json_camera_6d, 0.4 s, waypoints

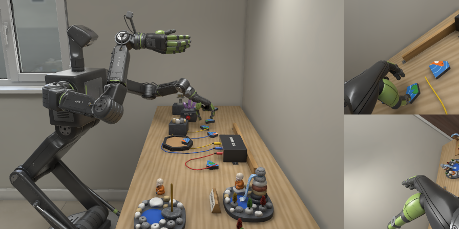R 31 -313 1266, 89 -28 37, 46 45 -77, 96, tips 15 -12 123, 21 106 124, 4 106 125, -13 107 122, -28 104 102. L 188 15 1803, 14 95 26, -99 14 0, 47, tips 15 -16 124, 24 -78 126, 6 -78 125, -10 -40 66, -22 -39 59. Base. Camera 579, -1 -96 -27
{"right": {"position": [0.031, -0.313, 1.266], "rotation": [-0.045, -0.851, -0.523, 0.462, 0.447, -0.766], "gripper": 0.096, "thumb": [0.015, -0.012, 0.123], "index": [0.021, 0.106, 0.124], "middle": [0.004, 0.106, 0.125], "ring": [-0.013, 0.107, 0.122], "little": [-0.028, 0.104, 0.102]}, "left": {"position": [0.188, 0.015, 1.803], "rotation": [0.038, 0.261, -0.965, -0.990, 0.144, 0.000], "gripper": 0.047, "thumb": [0.015, -0.016, 0.124], "index": [0.024, -0.078, 0.126], "middle": [0.006, -0.078, 0.125], "ring": [-0.010, -0.040, 0.066], "little": [-0.022, -0.039, 0.059]}, "base": [0.000, 0.000, 0.000]}

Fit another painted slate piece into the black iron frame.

{"right": {"position": [0.031, -0.312, 1.265], "rotation": [-0.045, -0.850, -0.525, 0.462, 0.448, -0.765], "gripper": 0.096, "thumb": [0.015, -0.012, 0.123], "index": [0.021, 0.106, 0.124], "middle": [0.004, 0.106, 0.125], "ring": [-0.013, 0.107, 0.122], "little": [-0.028, 0.104, 0.102]}, "left": {"position": [0.189, 0.075, 1.820], "rotation": [0.030, 0.274, -0.961, -0.999, 0.029, -0.023], "gripper": 0.047, "thumb": [0.015, -0.016, 0.124], "index": [0.024, -0.078, 0.126], "middle": [0.006, -0.077, 0.125], "ring": [-0.010, -0.040, 0.065], "little": [-0.021, -0.039, 0.059]}, "base": [0.000, 0.000, 0.000]}
